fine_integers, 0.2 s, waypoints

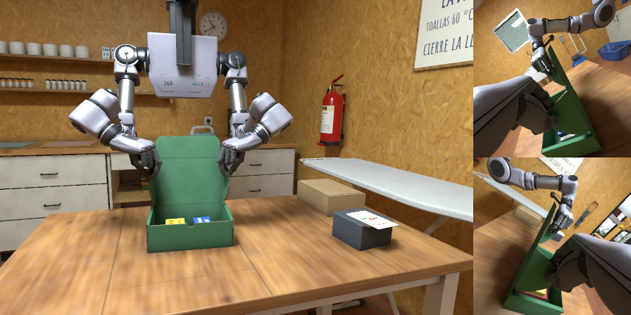R 512 -117 184, -1 28 -96, 18 95 27, 0, tips 15 39 124, 21 52 125, 5 53 124, -12 43 55, -28 40 51. L 516 104 185, -2 -28 -96, -15 95 -27, 0, tips 14 -39 124, 21 -52 125, 5 -51 125, -12 -42 56, -28 -40 51. Base. Camera 1350 -54 380, -96 22 -17, 22 98 2
51224,-11670,18388,-2788,-30608,-4280,0,1452,3929,12351,2086,5205,12476,500,5263,12414,-1180,4309,5544,-2770,3995,5086,51642,10431,18532,2236,-30639,4286,0,1404,-3886,12382,2089,-5229,12457,500,-5125,12514,-1173,-4245,5600,-2780,-4041,5067,0,0,0

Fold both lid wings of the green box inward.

51264,-10661,18295,-519,-31068,-4611,0,1713,5602,11689,1992,4275,12093,500,4673,12159,-1161,4234,5611,-2749,4004,5076,51525,9477,18437,108,-31025,4570,34,1693,-5611,11697,1991,-4454,12238,500,-4179,11983,-1161,-4228,5597,-2739,-3968,5125,11,20,-5
